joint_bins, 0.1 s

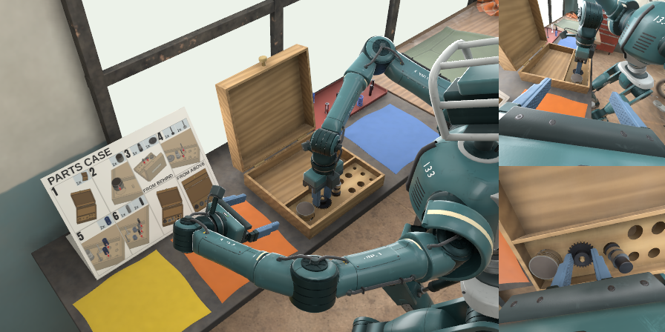R joints 112 9 -112 102 -70 70 -72, 379 19 845, -1 -1 -100, -39 -92 1, 34. L joints 110 50 -124 66 -5 99 -105, 469 245 981, -38 -85 -37, -91 41 0, 110. Torso joints 268. Base. Camera 99 956 1907, 34 -63 -69, -90 -43 -5

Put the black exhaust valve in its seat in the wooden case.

131 129 131 127 131 132 127 79 128 128 128 128 128 128 128 255 128 128 128 128
